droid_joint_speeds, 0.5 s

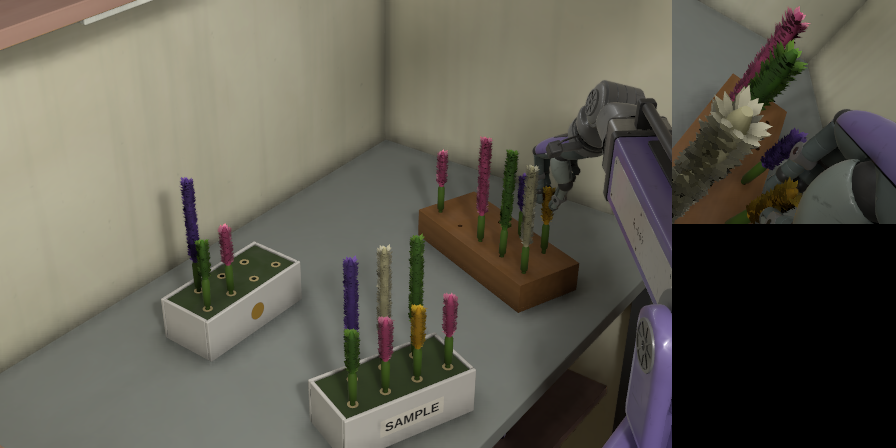R joints 53 92 35 16 -58 -27, 465 -453 151, 0 0 -100, 87 -50 0, 10, tips 16 36 121, 24 61 122, 7 60 123, -8 30 74, -16 31 65. Torso joints 634. Camera -139 899 986, 52 -68 -52, -80 -59 -2

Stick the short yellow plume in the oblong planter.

[0.00, 0.18, 0.006, -0.03, -0.17, 0.05, 1.00, 0.002, 0.005, -0.004, 0.000, -0.005, -0.001, -0.002, -0.005, -0.002, 0.001, -0.003, -0.010, 0.000, -0.001, -0.008, 0.000]
